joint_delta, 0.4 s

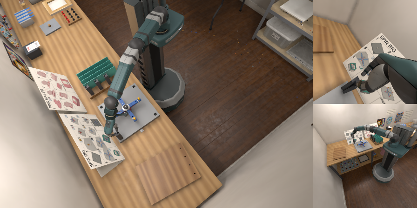R joints 74 75 33 36 6, 296 -764 977, 6 2 -100, 20 -98 -1, 10, tips 15 27 124, 16 60 126, 7 43 74. Torso joints 722. Base. Camera 777 -798 2100, -32 28 -90, 77 63 -8

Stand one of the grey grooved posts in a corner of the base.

R497499500495442490t500508500i502490499m500500500 B500500500
